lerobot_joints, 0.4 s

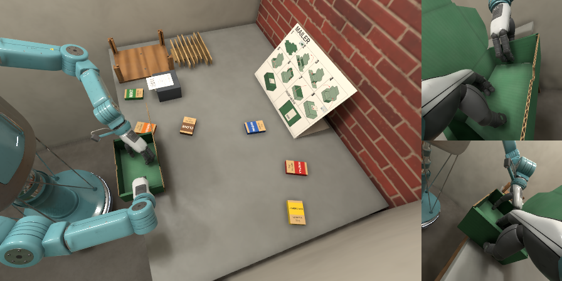R joints 66 15 -29 46 76 -94 -88, 580 -150 810, -2 12 -99, -18 98 12, 13, tips 16 37 122, 21 65 124, 4 66 124. L joints 72 23 -81 89 46 -52 45, 555 -1 799, -6 -16 -99, -87 49 -3, 57, tips 15 -10 124, 21 -82 125, 4 -82 125. Torso joints 244. Base. Camera 757 -407 1617, 10 49 -87, 99 -11 5
{"right_j1.pos": 65.5, "right_j2.pos": 14.6, "right_j3.pos": -29.2, "right_j4.pos": 45.8, "right_j5.pos": 75.8, "right_j6.pos": -94.0, "right_j7.pos": -87.9, "right_grip.pos": 14, "right_thumb_x.pos": 15.8, "right_thumb_y.pos": 36.6, "right_thumb_z.pos": 121.7, "right_index_x.pos": 20.9, "right_index_y.pos": 64.6, "right_index_z.pos": 124.5, "right_middle_x.pos": 4.1, "right_middle_y.pos": 65.6, "right_middle_z.pos": 124.3, "left_j1.pos": 72.1, "left_j2.pos": 23.2, "left_j3.pos": -80.5, "left_j4.pos": 89.4, "left_j5.pos": 45.5, "left_j6.pos": -51.8, "left_j7.pos": 45.4, "left_grip.pos": 59, "left_thumb_x.pos": 14.9, "left_thumb_y.pos": -10.5, "left_thumb_z.pos": 124.4, "left_index_x.pos": 21.0, "left_index_y.pos": -81.7, "left_index_z.pos": 125.4, "left_middle_x.pos": 4.3, "left_middle_y.pos": -82.5, "left_middle_z.pos": 125.2, "t1.pos": 244.1, "forward.pos": 0.0, "left.pos": 0.0, "turn_left.pos": 0.0}

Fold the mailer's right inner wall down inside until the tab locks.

{"right_j1.pos": 65.6, "right_j2.pos": 14.6, "right_j3.pos": -28.0, "right_j4.pos": 43.7, "right_j5.pos": 77.2, "right_j6.pos": -94.1, "right_j7.pos": -89.8, "right_grip.pos": 0, "right_thumb_x.pos": 17.3, "right_thumb_y.pos": 55.6, "right_thumb_z.pos": 115.1, "right_index_x.pos": 20.3, "right_index_y.pos": 44.3, "right_index_z.pos": 118.4, "right_middle_x.pos": 4.1, "right_middle_y.pos": 55.6, "right_middle_z.pos": 121.3, "left_j1.pos": 71.7, "left_j2.pos": 22.8, "left_j3.pos": -81.1, "left_j4.pos": 88.0, "left_j5.pos": 46.9, "left_j6.pos": -51.6, "left_j7.pos": 44.4, "left_grip.pos": 62, "left_thumb_x.pos": 14.2, "left_thumb_y.pos": -9.2, "left_thumb_z.pos": 124.5, "left_index_x.pos": 20.9, "left_index_y.pos": -81.9, "left_index_z.pos": 125.4, "left_middle_x.pos": 4.2, "left_middle_y.pos": -85.1, "left_middle_z.pos": 127.2, "t1.pos": 243.5, "forward.pos": -0.1, "left.pos": 0.0, "turn_left.pos": 0.0}
